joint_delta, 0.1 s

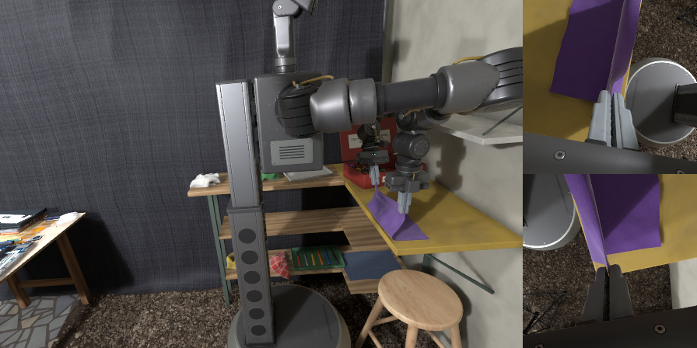R joints 98 18 -116 127 -66 -8 105, 387 -143 108, 0 0 -100, 100 2 0, 2. L joints 86 34 -109 128 -44 -15 85, 382 80 107, 0 -50 -87, -100 -1 0, 2. Torso joints 746. Base. Camera -5 -902 548, -5 93 -36, 100 2 -8

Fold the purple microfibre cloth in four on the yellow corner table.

R485506493456507500462498 L497493487453519525462498 B500500500
